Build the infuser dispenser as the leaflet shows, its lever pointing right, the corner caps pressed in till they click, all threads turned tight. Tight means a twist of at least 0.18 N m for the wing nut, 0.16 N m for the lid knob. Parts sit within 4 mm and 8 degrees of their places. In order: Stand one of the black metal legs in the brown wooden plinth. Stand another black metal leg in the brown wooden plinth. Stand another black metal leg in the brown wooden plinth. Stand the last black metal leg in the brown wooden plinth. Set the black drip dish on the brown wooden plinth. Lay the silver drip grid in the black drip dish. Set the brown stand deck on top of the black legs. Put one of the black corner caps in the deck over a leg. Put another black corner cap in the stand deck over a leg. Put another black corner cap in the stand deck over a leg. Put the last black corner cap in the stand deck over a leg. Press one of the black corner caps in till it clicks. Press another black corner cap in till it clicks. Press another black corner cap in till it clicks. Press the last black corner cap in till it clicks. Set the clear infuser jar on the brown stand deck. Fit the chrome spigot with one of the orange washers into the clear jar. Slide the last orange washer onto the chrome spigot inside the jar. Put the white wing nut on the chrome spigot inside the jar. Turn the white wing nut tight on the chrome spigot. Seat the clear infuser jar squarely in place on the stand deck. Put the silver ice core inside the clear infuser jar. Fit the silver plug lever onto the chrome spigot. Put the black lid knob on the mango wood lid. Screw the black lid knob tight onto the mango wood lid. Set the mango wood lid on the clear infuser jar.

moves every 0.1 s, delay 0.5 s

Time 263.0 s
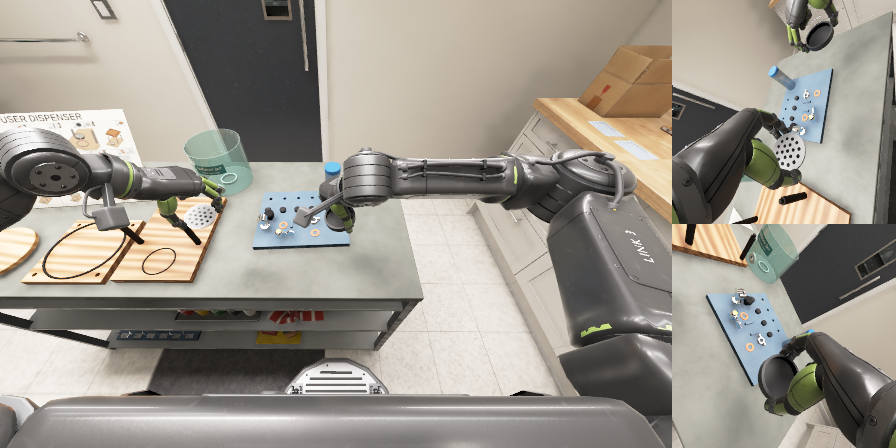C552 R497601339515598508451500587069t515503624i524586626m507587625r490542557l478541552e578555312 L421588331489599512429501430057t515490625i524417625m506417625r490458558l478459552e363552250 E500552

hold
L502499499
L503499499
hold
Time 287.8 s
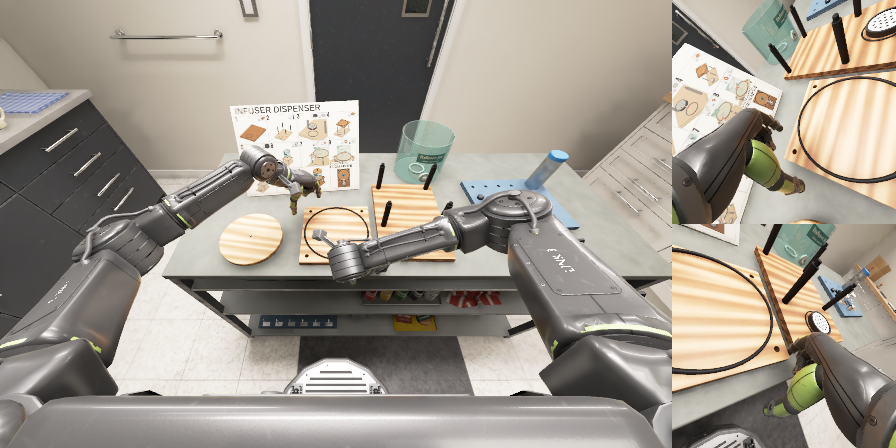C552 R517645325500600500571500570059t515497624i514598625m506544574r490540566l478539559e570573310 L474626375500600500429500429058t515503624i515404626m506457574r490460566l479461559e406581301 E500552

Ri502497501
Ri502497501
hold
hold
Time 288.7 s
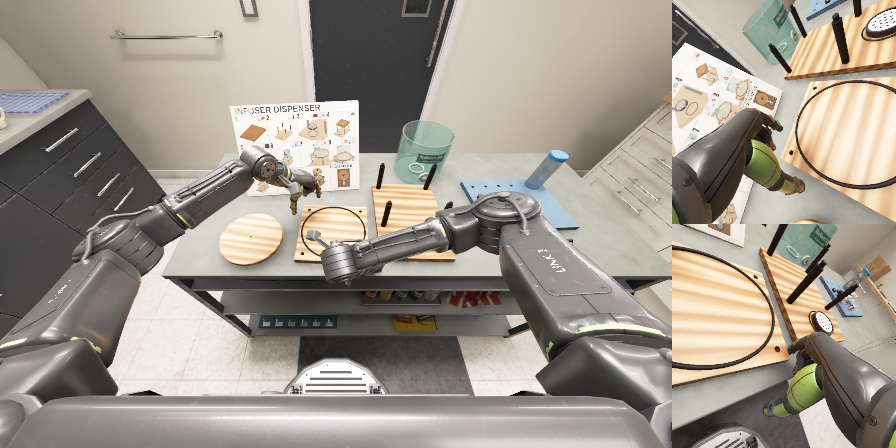C552 R514645325500600500571500570058t515497624i516596626m506544574r490540566l478539559e568574311 L475626375501600500429500429058t515503624i515404626m506457574r490460566l479461559e406581301 E500552

R503499512i499501499 L500521513501503501500
R502499511500501500500e499494502 L500524505
R502499511 L499524499
R501499511i500501500 L500519498
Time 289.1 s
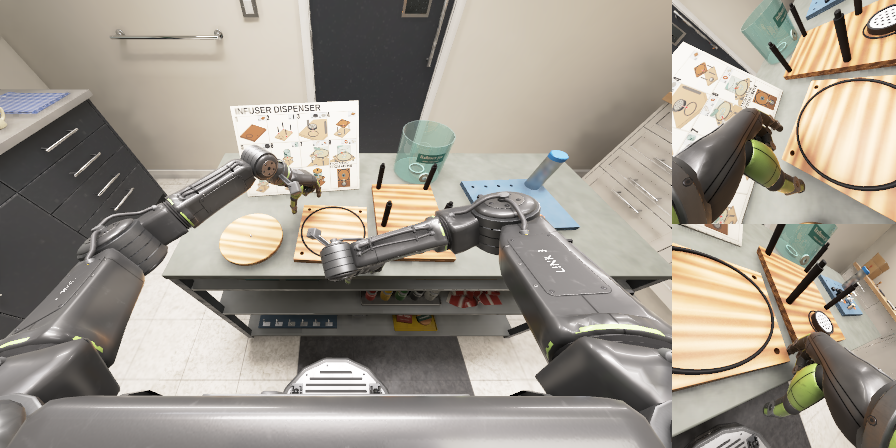C552 R515646327500600500573500568057t515497624i516595626m506544574r490540566l478539559e568574311 L474629378501600500427500431058t515503624i515404626m506457574r490460566l479461559e410582303 E500552

R501499509 L500514498500500500500
R501499507 L501509499
hold
R500498501
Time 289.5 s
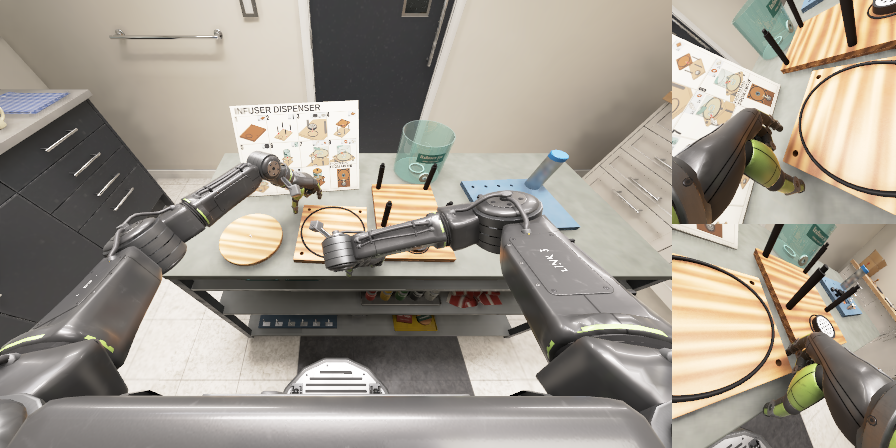C552 R516646333500600500575500566058t515497624i515596625m506544574r490540566l478539559e568572311 L474640383500600500425500434058t515503624i515404626m506457574r490460566l479461559e415585304 E500552

R500498499
hold
hold
L500499499
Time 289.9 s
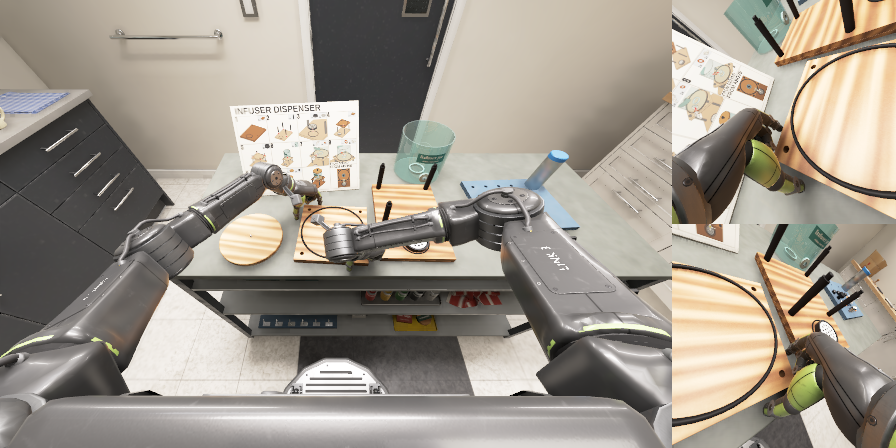C552 R516646336500600500575500566058t515497624i515597625m506544574r490540566l478539559e568572311 L474644383500600500425500434058t515503624i515404626m506457574r490460566l479461559e417587303 E500552

hold
R501500498
hold
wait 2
Rt500505500i500495500 Lt500495500i500504500
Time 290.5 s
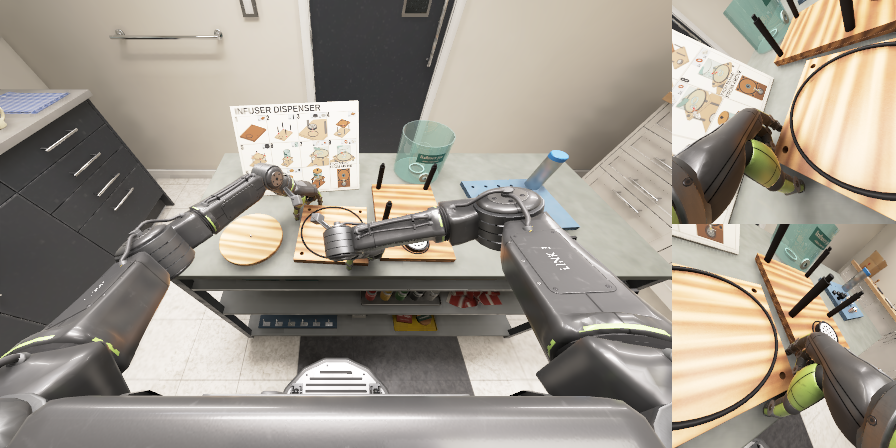C552 R516646336500600500575500566058t515497624i515597625m506544574r490540566l478539559e568572311 L474644383500600500425500434058t515503624i515404626m506457574r490460566l479461559e416587303 E500552

hold
Ri500495500 Lt500495500
Rt500504500i500495500 Lt500495500i500503500
Rt500504500i500495500 Lt500495500i500503500
Rt500504500i500495500 Lt500495500i500503500
Rt500504500i500495500 Lt500495500i500503500
Rt500504500i500495500 Lt500495500i500503500
Rt500499500i500495500 Lt500496500i500503500
Ri500495500 Lt501498500i501502500
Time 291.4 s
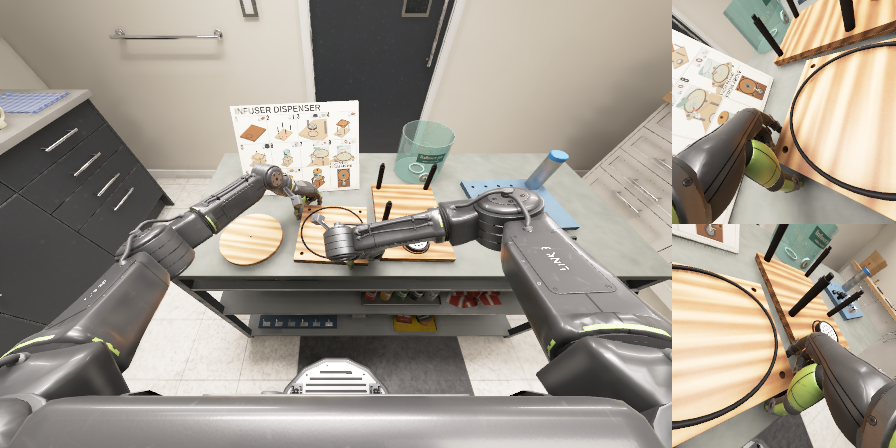C552 R516646336500600500575500566048t515503625i515589625m506544574r490540566l478539559e568572311 L474644383500600500425500434049t515497624i515409626m506457574r490460566l479461559e416587303 E500552

Rt501503500i501497500 Lt501491500i501509500m500500498r500500498l500499498
Rt501512500i501489500m500500498r500500498l501500499 Lt501483499i501517500m500500497r500500497l501500497
Rt502520499i502482498m500500497r500500497l501500497 Lt502480498i502519499m500500497l501500497
Rt502521498i502480497m500500497r500500497 Lt503480497i502520498m500500497r500500497l501499497
Rt504521498i502478496m500500497r500500497l501500497 Lt505480497i502520497m500500497r500500497l501500498
Rt505521497i502478496m500500497r500500497l501500498 Lt505480497i502521497m500500497l500500498
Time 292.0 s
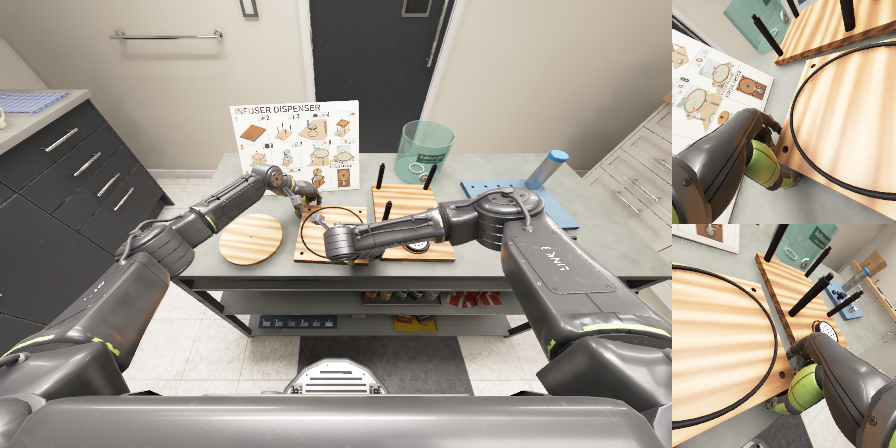C552 R516646336500600500575500566042t515506624i515582625m506544574r490540566l478539559e568572311 L474644383500600500425500434039t514489624i515413626m506457573r490460565l478461558e416587303 E500552

Rt506521497i503479496m500500497r500500497l500500498 Lt507480496i503521496m500500497r500500497l500500498
Rm500500497r500500497l500500498 Lm500500497l500500498
hold
Rm500500497r500501497l500501498 Lm500500497r500499498l500499498
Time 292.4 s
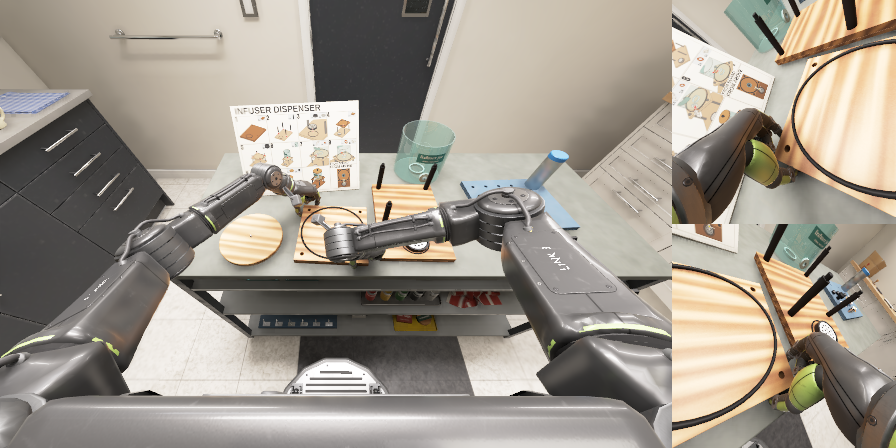C552 R517646336501600500575500566034t512512624i514578625m506544571r490540563l479539556e568572311 L473644383500600500425500433029t512482624i514419625m506457570r490460562l479460555e416587303 E500552

hold
R498497501t508519497m500500497l500501498 L505497495
R498494501 L506494495m500499499r499499499l500499499
R498487502m500501498r499501499l500501499 L506487496
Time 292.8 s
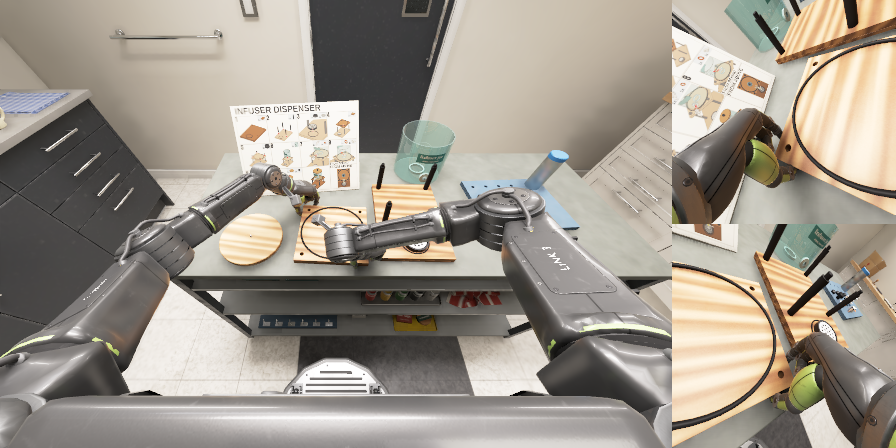C552 R517646335501600500575500566031t511514624i514576625m506544567r490540559l479539554e568572311 L473644384499600501426500433026t512480624i514422625m506457566r491460559l479460553e416587303 E500552

R497477502 L505478496
R497469501 L505470494t508482496m500499499r500499499
R497464500r500502499e503480504 L505465493
R499461498501499501500e502472505 L506462490500500499500
R499461495e502465505 L506462487499499499500
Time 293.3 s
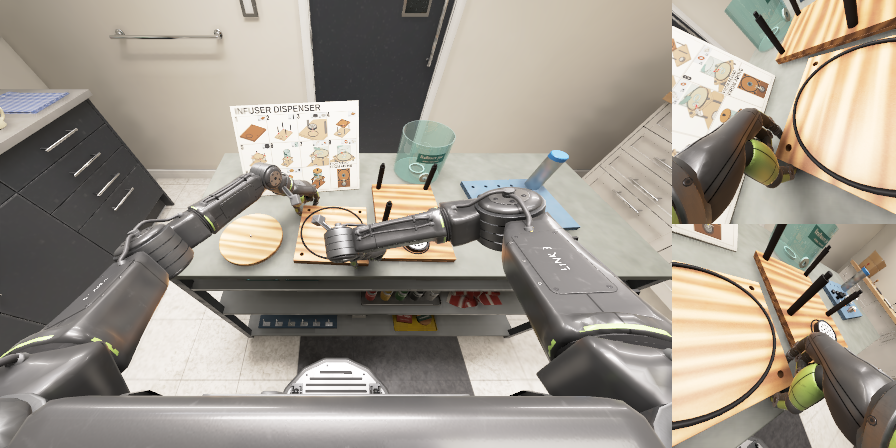C552 R517645335501600499575500566030t512515624i514576625m506544563r490541557l478541551e569571311 L473643383499600500425500433026t512480624i514422625m506456563r490459557l478459551e416586303 E500552

R500461493501499501500e501459504 L506461484
R500461492501499501500t509518497i503481496e499454502 L506462484499499499500e496492502
R500461492501498501500e499452500 L506462483e490485501
R500461492e499455497 L506463483500499499500e489481502
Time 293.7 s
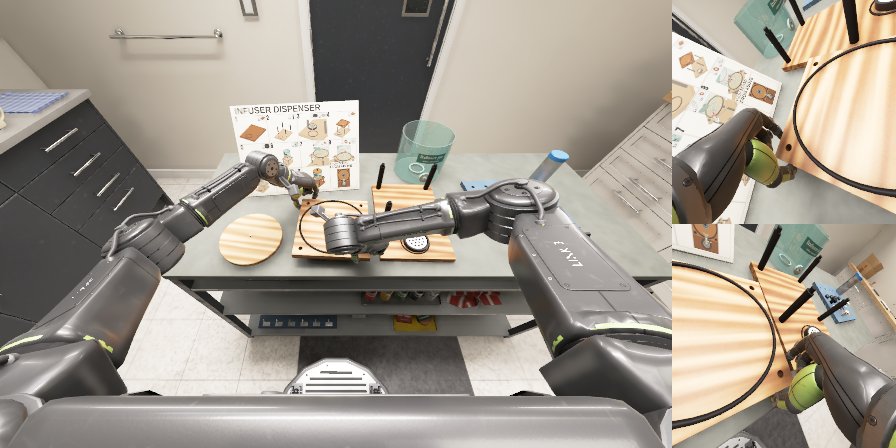C552 R517632334501600499575500567031t512515624i514576625m506545563r490543556l478541551e570563312 L473630382499600501426500433026t512480624i514422625m506455563r490458556l478459551e411582304 E500552

R500465493501499501500e500462495 L506465484
R499471494e499469495 L506472486499500500500
R499480497e498475495 L506481490
R498489501e498488498 L506489493
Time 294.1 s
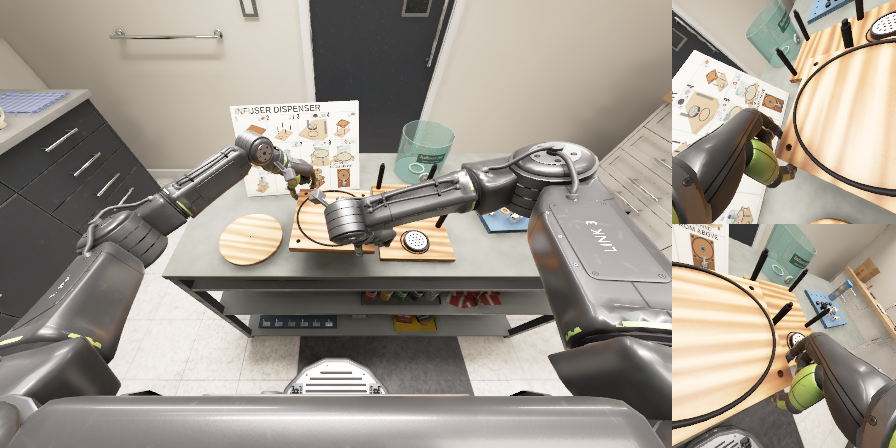C552 R518619330500600499574500568031t512515624i514576625m506545563r490543556l478541551e571546313 L473617378499600500427500431026t512480624i514422625m506455562r490458556l478459551e406577304 E500552

Lt509482496i503518497r500499499
hold
hold
B501497500
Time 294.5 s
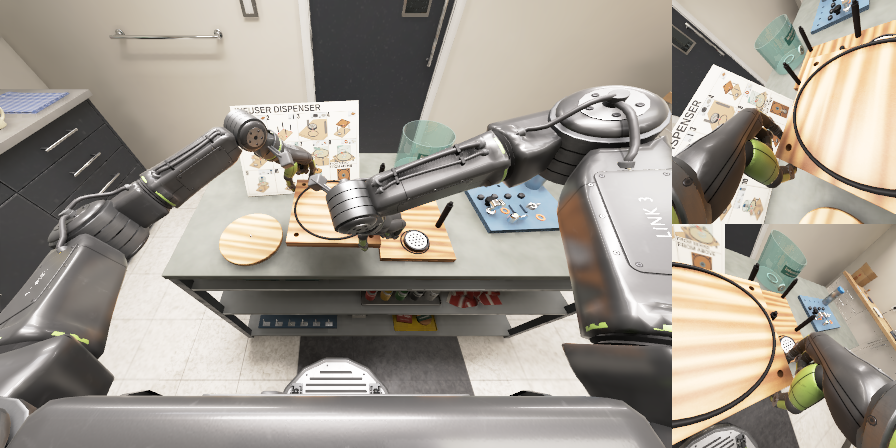C552 R519607327500600499573500569030t512515624i514576625m506545563r490543556l478541551e571532311 L473605374499600500428499430026t512479624i514422625m506455562r490458556l478459551e404571304 E500552

B503489500
Rt510518497 B506478500
R502497503 B508466500
B511455500
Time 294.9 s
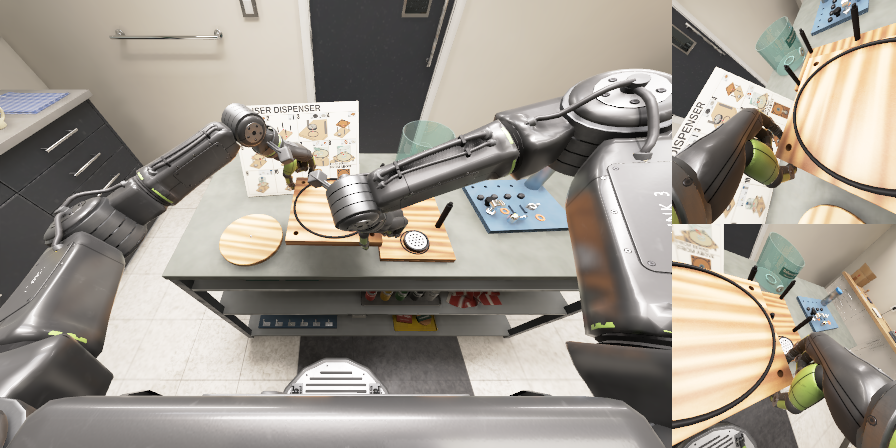C552 R519606327500600499573501569030t512515624i514576625m506545563r490543556l478541551e571532311 L473604374499600500428499430026t512479624i514422625m506455562r490457556l478459551e403571304 E500552

B513447501
R500496503501500501500 B515442501
B515440500
B515439500
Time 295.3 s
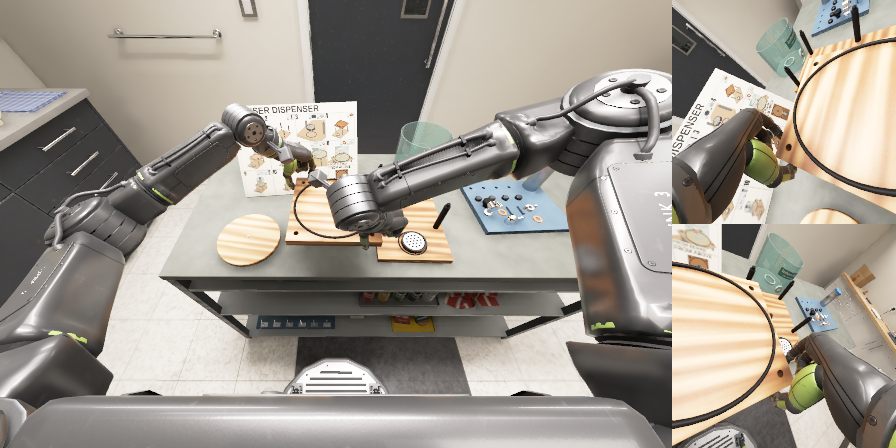C552 R520606327501600499573500569030t512515624i514575625m506545563r490543556l478541551e576532312 L474604374499600500428500430026t512480624i514422625m506455562r490457556l478459551e408571305 E500552

B515442500
B514447501
B512454500
Lt510482496i502518497 B509462500
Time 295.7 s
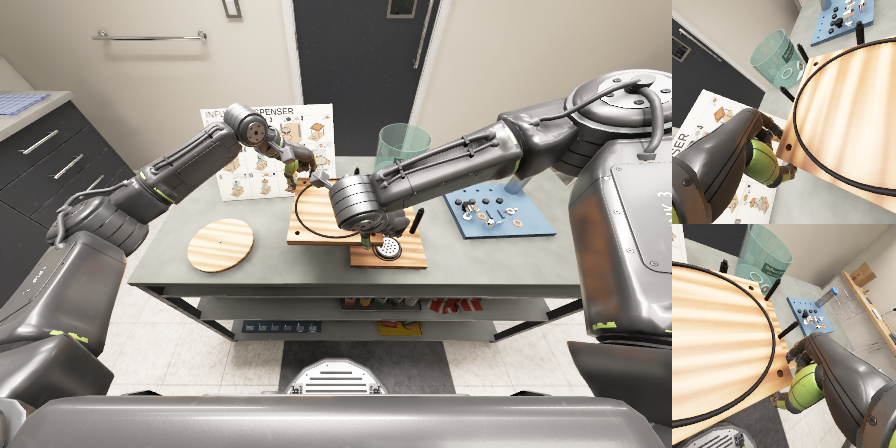C552 R519606327500600499572501569030t513515624i514575625m506545563r490543556l478541551e575532312 L473604374498600500428499430026t513479624i514422625m506455562r490457556l478459551e407571305 E500552

R493496501 B507473500
B504485501
hold
hold
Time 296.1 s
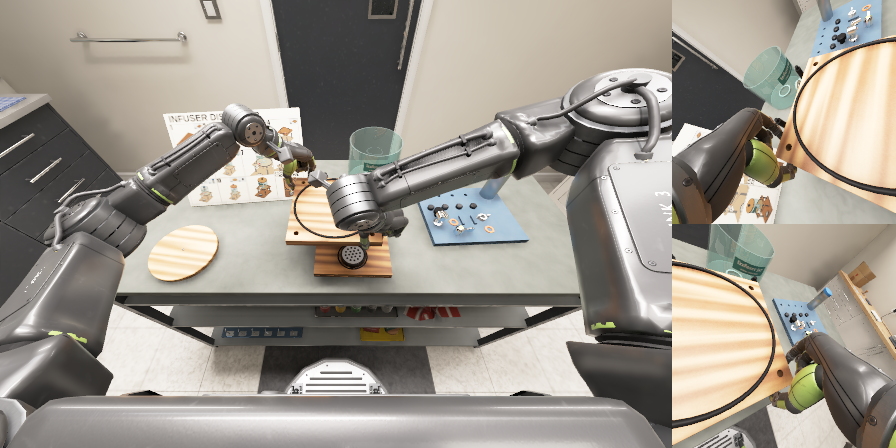C552 R519606327500600499572501569030t513515624i514575625m506545563r490543556l478541551e572532311 L473604373498600500428499430026t513479624i514422625m506455562r490457556l478459551e404571304 E500552

hold
hold
hold
Rt511518497i503482496
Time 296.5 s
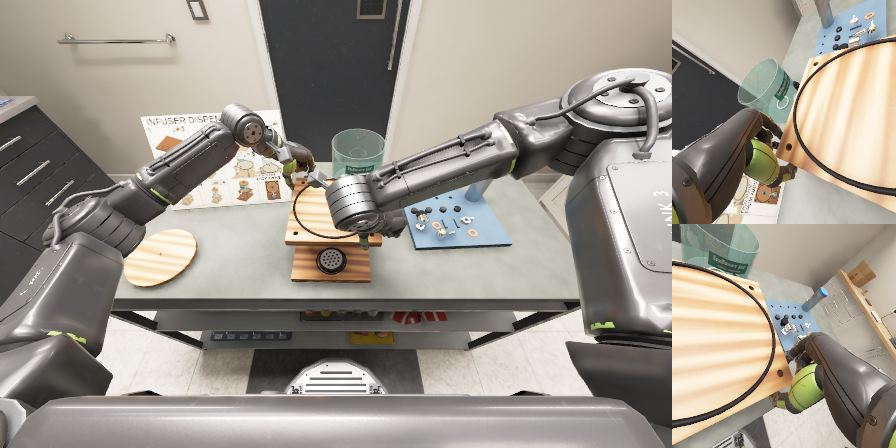C552 R518606326500600499572501569030t513515624i514575625m506545563r490543556l478541551e568532310 L472604373498600500428499430026t513479624i513423625m506455562r490457556l478459551e401571303 E500552

hold
hold
hold
R496497513 L505498506
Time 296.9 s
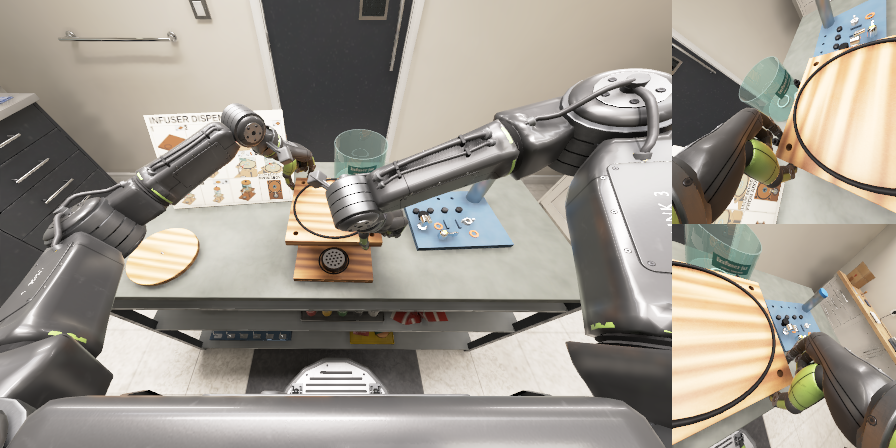C552 R519606327501600499572500569030t513515624i514575625m506545563r490543556l478541551e571532311 L473604374499600500428499430026t513479624i513423625m506455562r490457556l478459551e404571304 E500552

R496498523 L505500517500501498500
R496499528 L506501522
R496499528502501500500 L506501522
R496498527 L506499521500501499500
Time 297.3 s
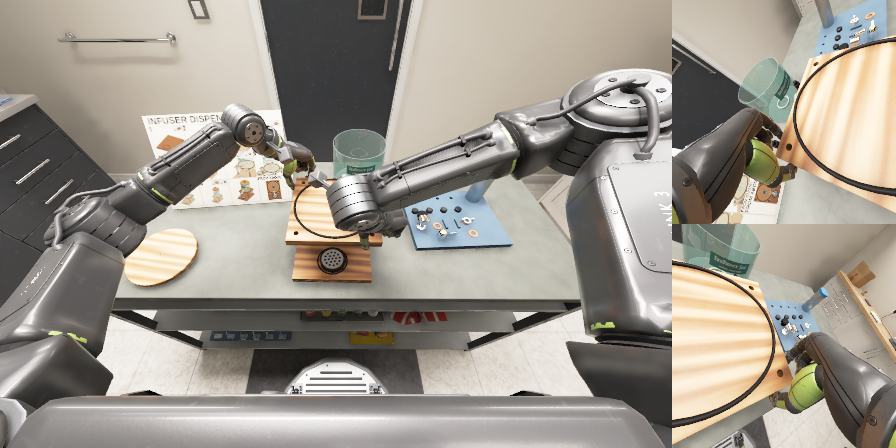C552 R519606327500600499572501569030t513515624i514575625m506545563r490543556l478541551e571532311 L473604374498600500428499430026t513479624i513423625m506455562r490457556l478459551e403571304 E500552

R495498527 L505499521
R496500525501501501500 L505501519500501498500
R496501522e492501502 L506502516
R496499515e492501502 L506501508
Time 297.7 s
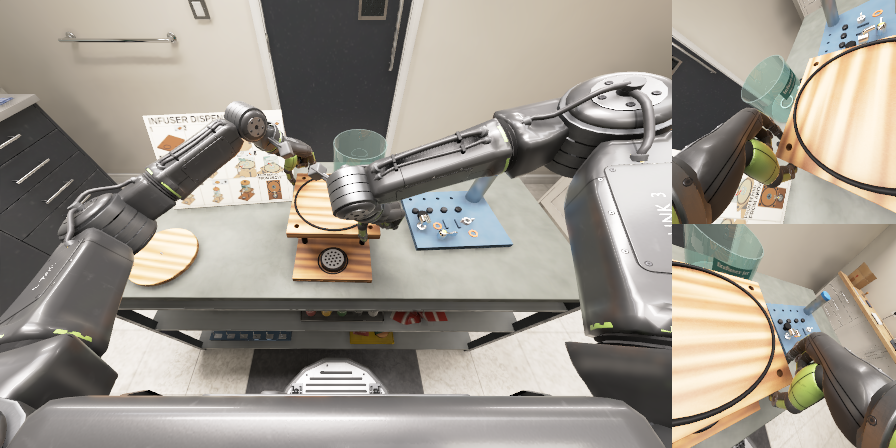C552 R519607335501600498572500569030t514515624i514575625m506545563r490543556l478541551e570533311 L473606382500600500428500431026t513479624i513423625m506455562r490457556l478459551e410570307 E500552

Re496500501
R497496502502500501500
hold
R497497502 L507497495500501499500
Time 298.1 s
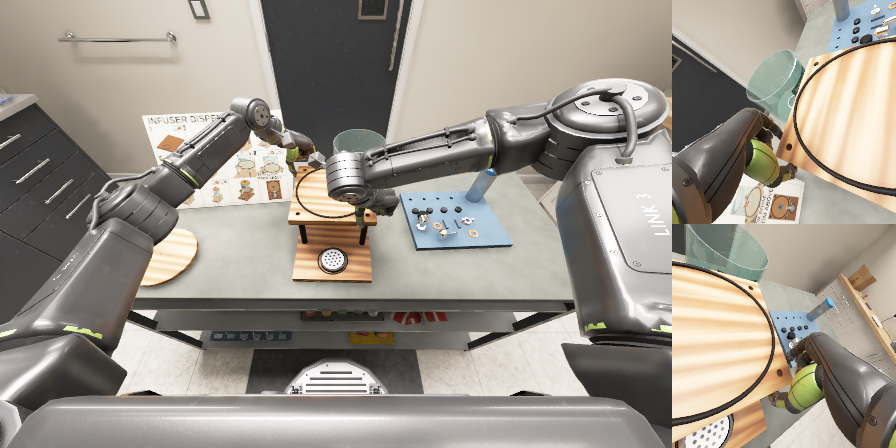C552 R518609345502600498573500568029t514515624i514574625m506545563r490543556l478541551e568534312 L472607392501600500427500431025t513479624i513423625m506455562r490457556l478459551e419569311 E500552

R497502501502500501500 L507501494
R497506500503500501500 L508506493501501499500
R497506501 L507507493
R497504502 L507505494
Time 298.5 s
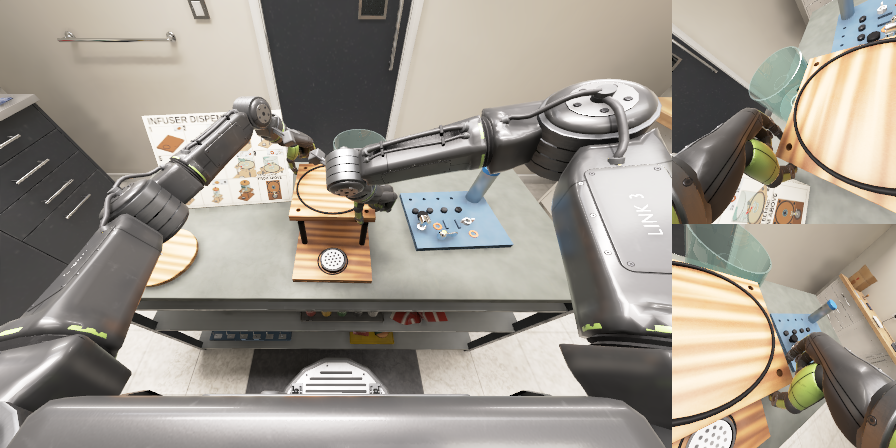C552 R518609347502600499573500568029t514515624i514574625m506545563r490543556l478541551e568534312 L472608394501600500427500431025t513479624i513423625m506455562r490457556l478459551e420568311 E500552

R497503502 L507504495
R497503502 L507504495
R497504503 L507504495
R497503503 L507504495
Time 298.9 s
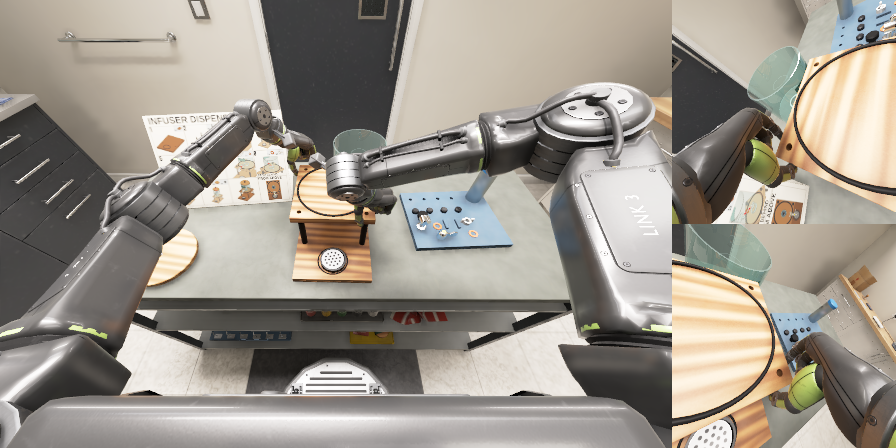C552 R518612346502600500573499568029t514515624i514575625m506545563r490543556l478541551e568536312 L473611394501600501427501431025t513479624i513423625m506455562r490457556l478459551e419570310 E500552

R497500502 L507502495
hold
Rt508518498
R497499503
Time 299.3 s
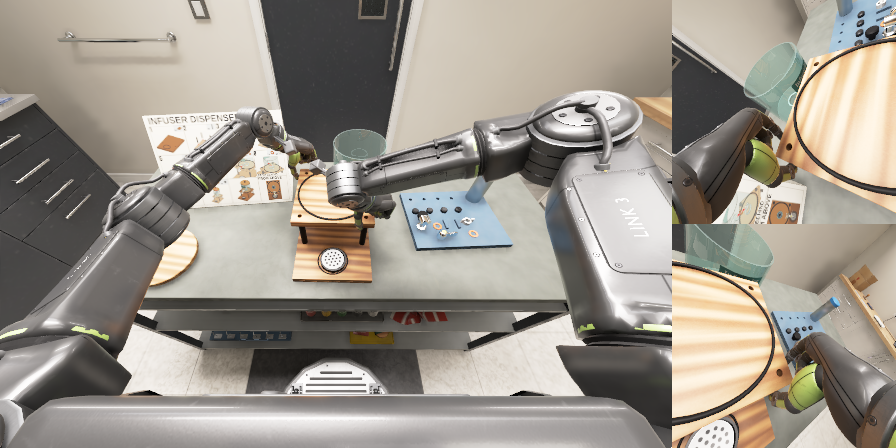C552 R518616346502600500573498568029t514515624i514574625m506545563r490543556l478541551e567538313 L473614394501600501427501431025t513479624i513423625m506455562r490457556l478459551e419572310 E500552

Rt507513498i502487498 Lt508486498i502513499
Rt502505500i500496500 Lt503495500i501504500
Rt500499500i500501500 Lt500501500i500499500
Rt501497500i500503500 Lt500503500i500497500
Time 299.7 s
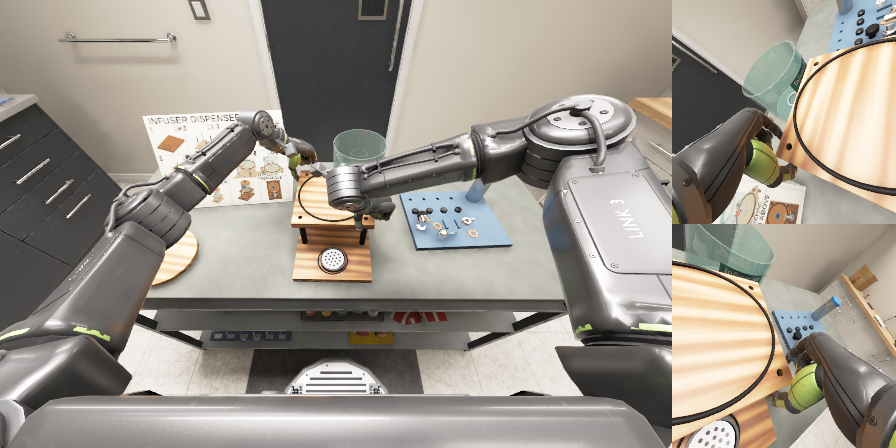C552 R518616346502600500573498568029t514515624i514574625m506545563r490543556l478541551e568539313 L473614394501600502427502431025t513479624i513423625m506455562r490457556l478459551e419572311 E500552

Rt502495500i500504500 Lt501505500i500496500
Rt504486500i501515500m500499505r500498503l500500503 Lt504518500i501486500m500501505r500502504l500500503
Rt504486500i502516500m500500506r500497504l500499503 Lt506519500i502485500m500502507l500501503
Rt503488500m500500506r500499505l501498506 Lt506517499m500501508r500502507l501502506
R500499499t500498500i501502500m500500506r500499503 Lt501504500i501500500m500500506l500501504
Rt499503500i500498500m500499505l500500503 Lt499497500m500500505r500500504l500500503
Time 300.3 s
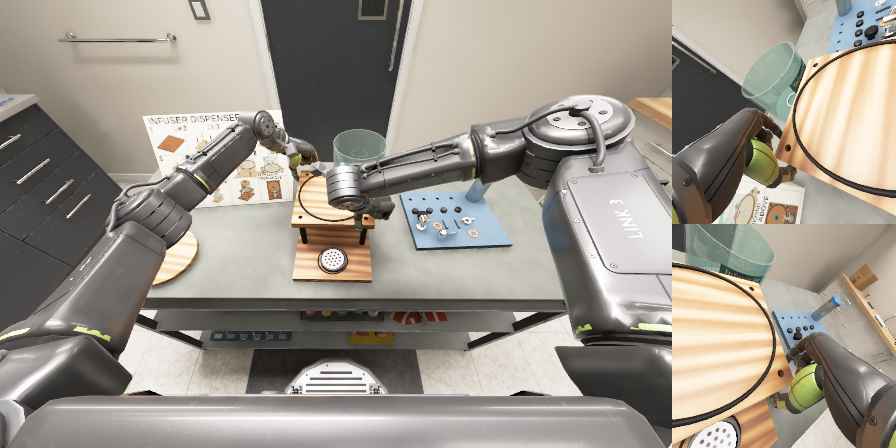C552 R518616347501600501573498568036t512511624i513579625m506545563r490543556l478541551e567539313 L474614393501600501427502432033t510484624i513418625m506455562r490457556l478459551e420572310 E500552

Rm500499504r500500502l500500502 Li500504500r500500502l500500502
Rt500503500r500500502l500500502 Lr500500502
R500497499r500500502 Lr500500502
R500490499r500500502 L500496499l500500501
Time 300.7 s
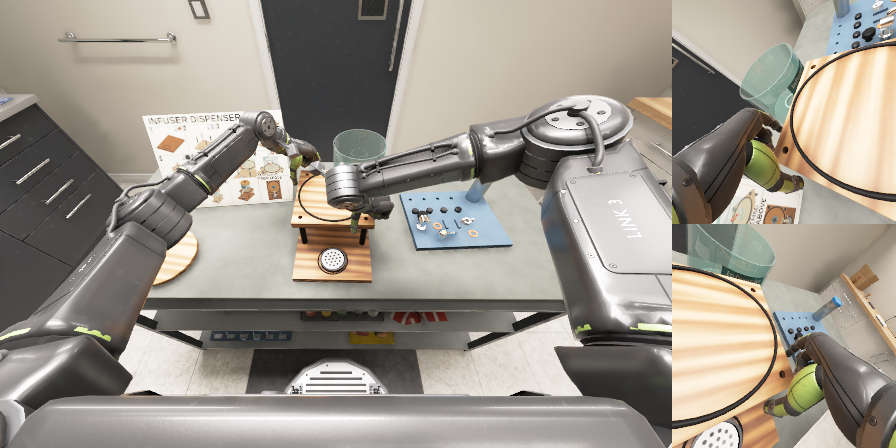C552 R517616347501600501573498568057t516497624i515595625m506544569r490541561l478540556e567539313 L474615393501600501427502432058t516503624i515404625m506457570r490459561l479460556e420572310 E500552

R500480499r500500502 L500493498
R500472502500496500500r500500502 L500489498
R499469505500492501500e508481494 L500488498l501501501
R497477510500486502500 L501487499
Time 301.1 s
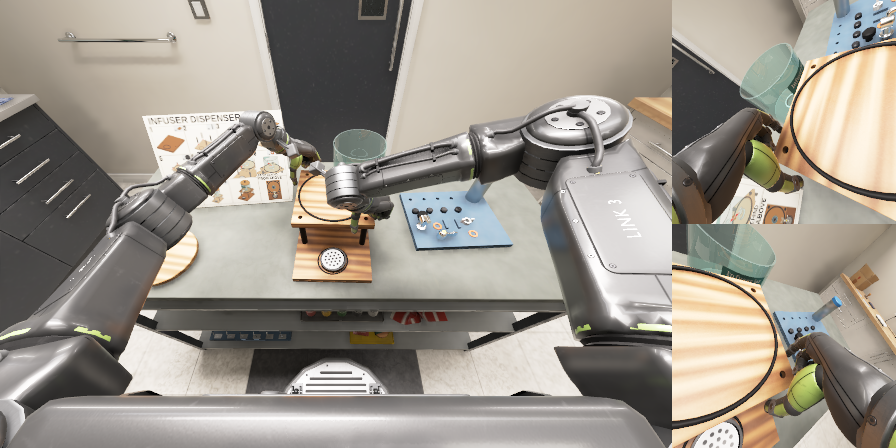C552 R517616347501600501573498568051t515501624i515592625m506543574r490541563l478539559e567539313 L474615393501600501427502432051t515498624i515408625m506457574r490460565l478460558e420572310 E500552

R494487515500482503500 L501487499
R493493520500477503500 L501487499
R492495523501474504500 L501487498
R492496524501472504500e518503495 L501487496
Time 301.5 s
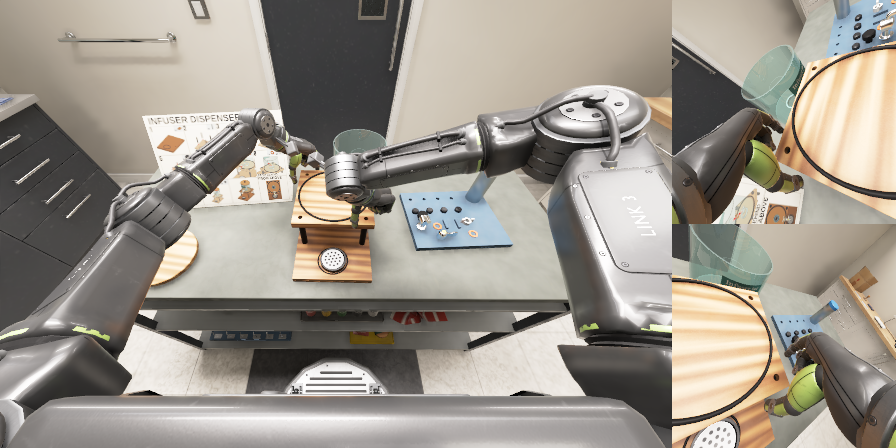C552 R517607348501600501570498571051t515502624i515592625m506543574r490540565l478539559e569533311 L474612393501600501427502432051t515498624i515408625m506457574r490459566l478460559e419571311 E500552

R492495523501472504500e515505496 L502488493
R492495523501472504500e513507497 L504490490
R491496524500471504500e510509498 L505493487
R491495524500471504500e506511500 L506496485499501501500
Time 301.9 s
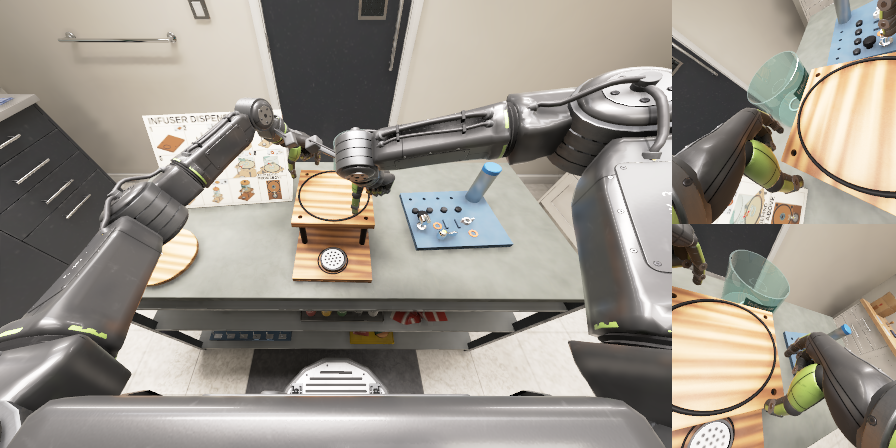C552 R514602356497600501547501588051t515502624i515592625m506543574r490540566l478539559e575532310 L474607393501600501427502432051t515498624i515408625m506457574r490459566l479461560e419569311 E500552

R491495524501472505500e502513502 L506499484
R491495524501472505500 L506499485e494499498
R491496523501473505500 L506500485
R492496519501477504500 L505498487
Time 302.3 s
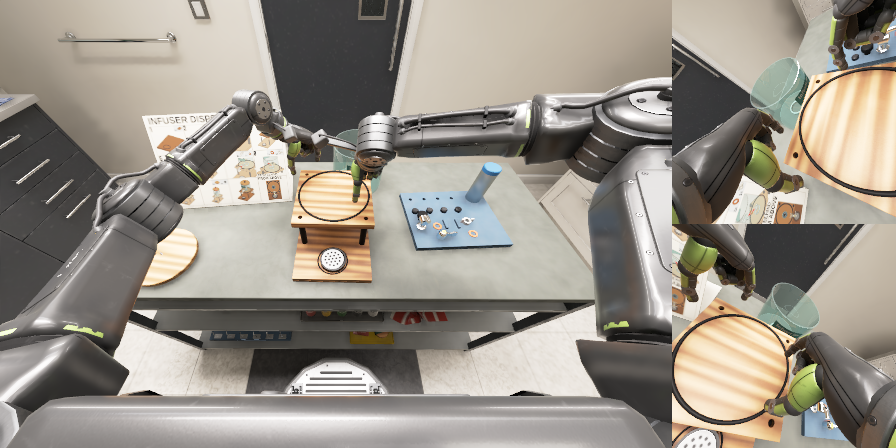C552 R510600366491600499507502600051t515502624i515592625m506543574r490540566l478539559e580534308 L475602390501600501427502432051t515498624i515408625m506457574r490459566l479461560e416568311 E500552

R494498514501482503500 L504499489
R497498507501490502500
hold
hold
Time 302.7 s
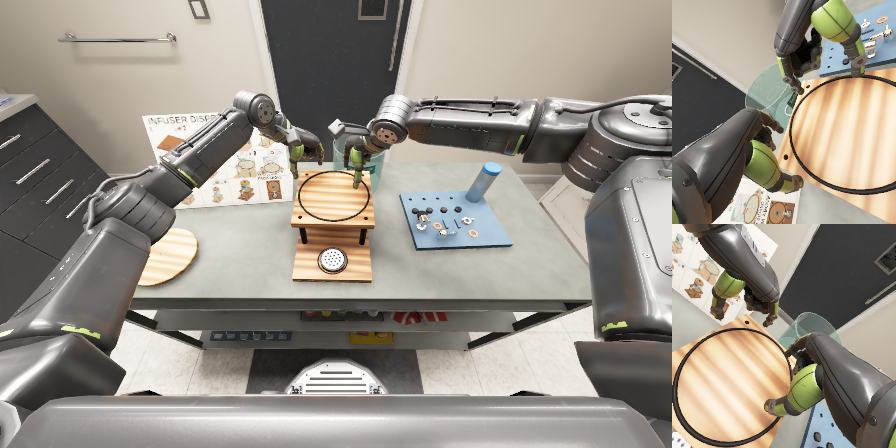C552 R506598378486599493462501592051t515502624i515592625m506543574r490540566l478539559e580540309 L478602384501600501426501432051t515498624i515408625m506457574r490459566l479461560e413568309 E500552

hold
hold
hold
B500498500
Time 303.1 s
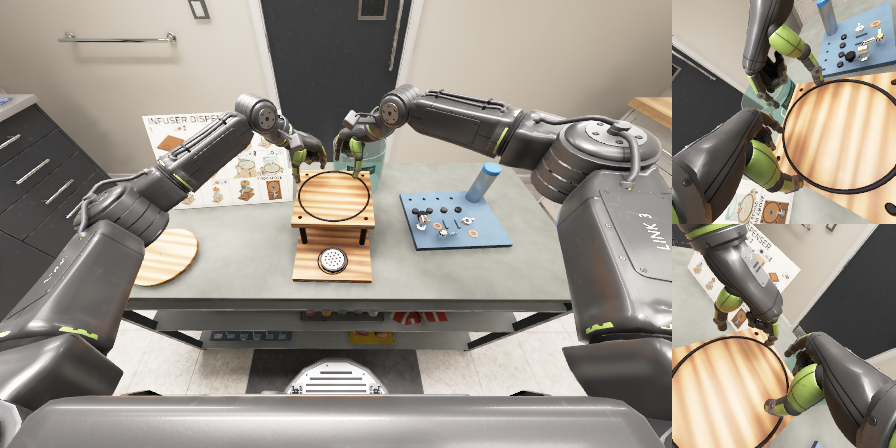C552 R504598382484598492447499585051t515502624i515592625m506543574r490540566l478539559e578545311 L479602381500600500426501433051t515498624i515408625m506457574r490459566l479461560e412569308 E500552

L500499498500500501500 B500491500
B500482500
B500472499
B500463499
B500455499
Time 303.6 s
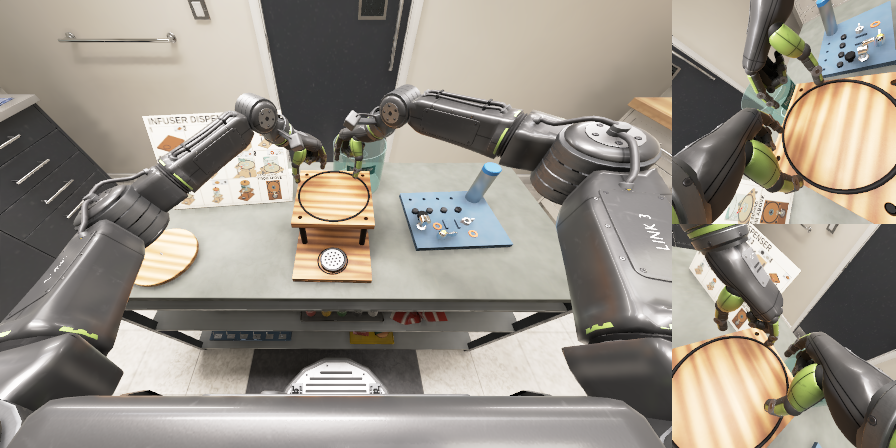C552 R504598382484598492447499585051t515502624i515592625m506543574r490540566l478539559e578545311 L479602381501600500426501433051t515498624i515408625m506457574r490459566l479461560e412569309 E500552

B500448499
B500443499
B500440499
B500439499
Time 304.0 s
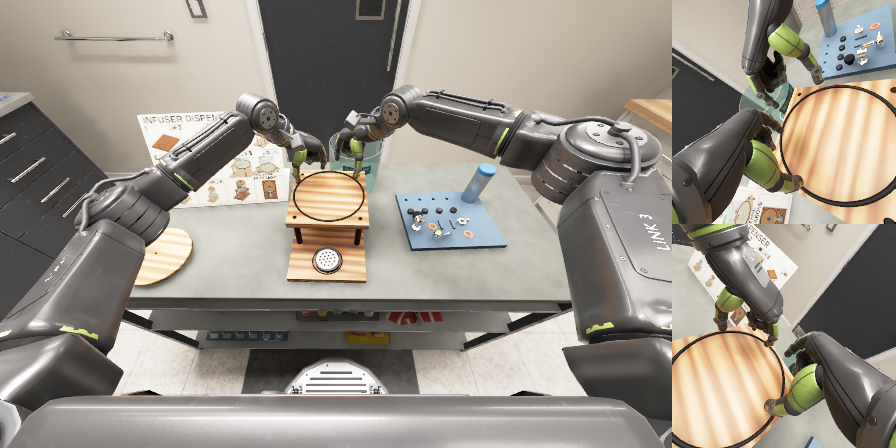C552 R506598382485598492447499585051t515502624i515592625m506543574r490540566l478539559e582545310 L480602381500600500426500433051t515498624i515408625m506457574r490459566l479461560e417569309 E500552

B500437499
B501438499
B501440499
B500444499
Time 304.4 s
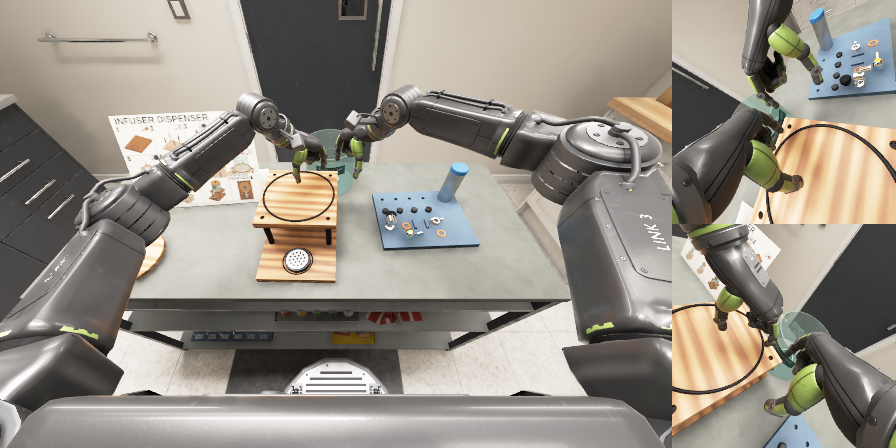C552 R505598382484598492447499585051t515502624i515592625m506543574r490540566l478539559e581545310 L479602381500600500426500433051t515498624i515408625m506457574r490459566l479461560e416569309 E500552

B500449500
B500456500
B500465499
B500473499
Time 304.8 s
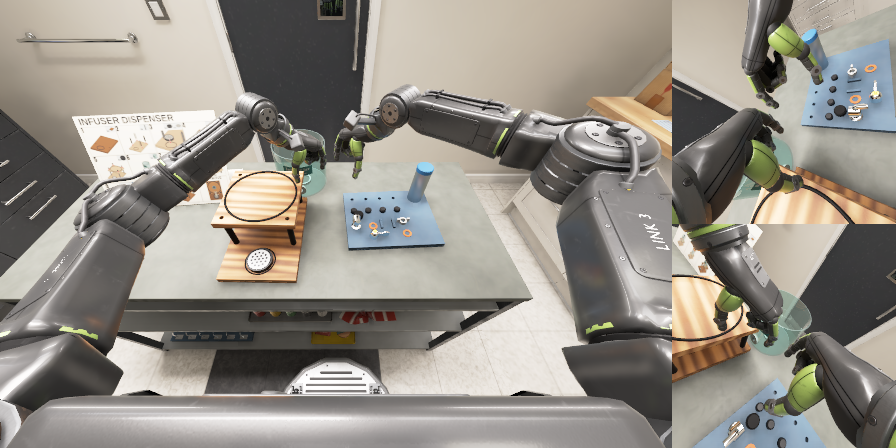C552 R504598382484598492447498585051t515502624i515592625m506543574r490540566l478539559e581544311 L479602381500600500426500433051t515498624i515408625m506457574r490459566l479461560e415569309 E500552

B500482500
hold
L498499499
hold
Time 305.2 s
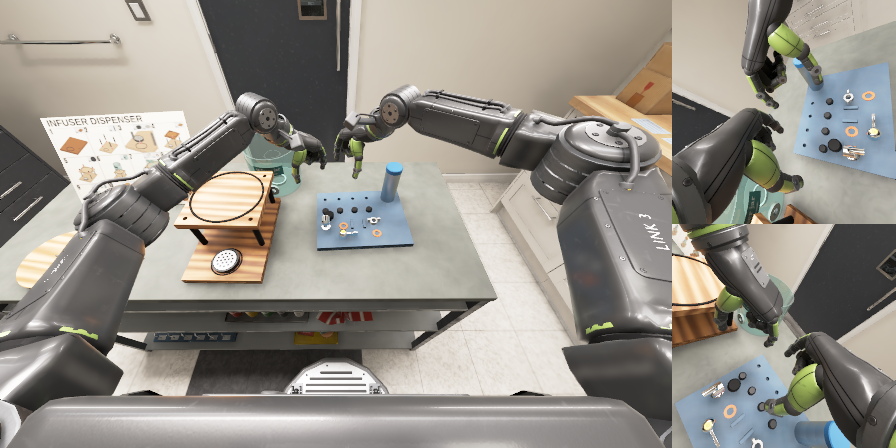C552 R504598382484598492447498585051t515502624i515592625m506543574r490540566l478539559e578544311 L479602381499600500426500433051t515498624i515408625m506457574r490459566l479461560e412569309 E500552

hold
hold
R503499499500500500500
hold
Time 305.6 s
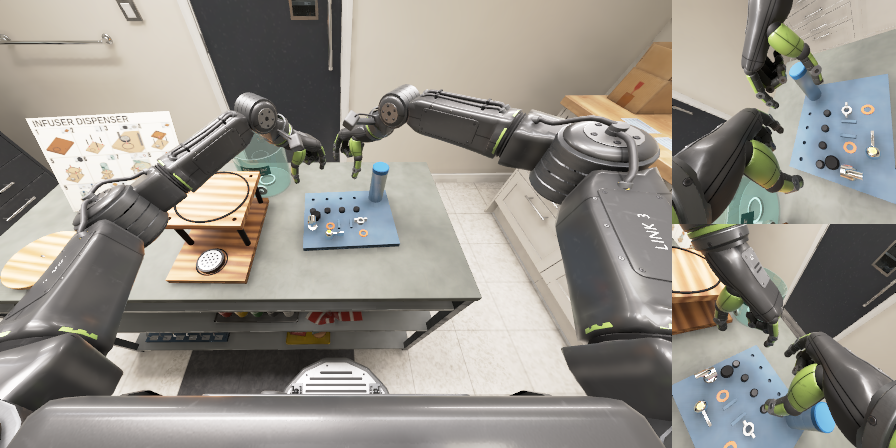C552 R504598382484598492447498585051t515502624i515592625m506543574r490540566l478539559e576544311 L478602381499600500426500433051t515498624i515408625m506457574r490459566l479461560e410569309 E500552

hold
hold
R499520498t500504500i500495500 L499516498t500495500i500504500
R498541498t500513500i500486500 L499534497t500486500i500512500
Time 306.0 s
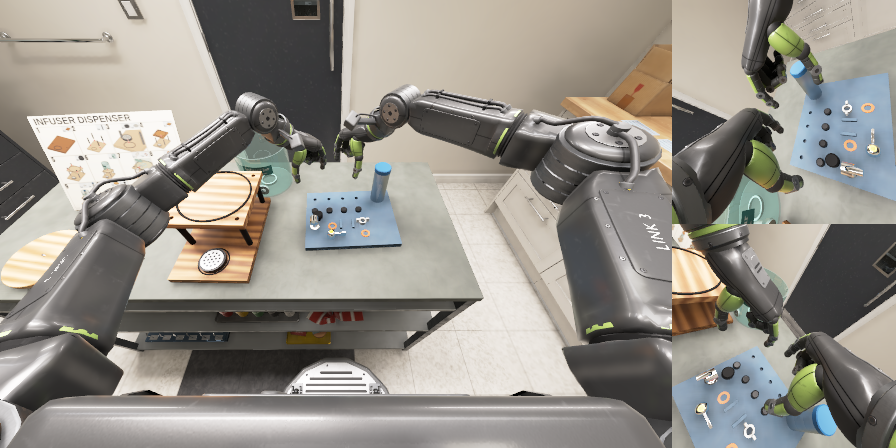C552 R505598382484598492447499585051t515502624i515592625m506543574r490540566l478539559e578544311 L479602381500600500426500433051t515498624i515408625m506457574r490459566l479461560e412569309 E500552

R498552499t500513500i500486500 L499544497i500512500
R499551499500500500500t500512500i500487500e489526504 L499542499t500487500i500512500
R499551498t500510500i500495500 L499541498t500499500i500502500
R498546498500500500500t500502500i500496500 L499538497500501499500t501494500i501508500m500500499r500500499l500500499
